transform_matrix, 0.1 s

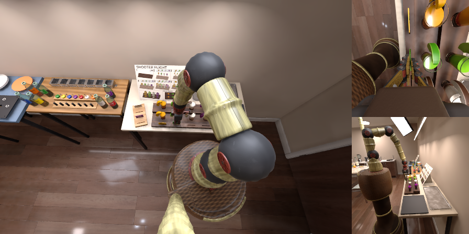R 423 2 92, 2 5 -100, 92 -40 0, 2. Camera 36 169 1040, 40 -16 -90, -37 -93 0
matrix: 0.395 0.918 0.021 0.423 0.917 -0.395 0.047 0.002 0.052 0.000 -0.999 0.092; gripper: 0.002

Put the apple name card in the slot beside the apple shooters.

matrix: 0.394 0.919 0.025 0.422 0.917 -0.395 0.047 0.002 0.053 0.004 -0.999 0.089; gripper: 0.000
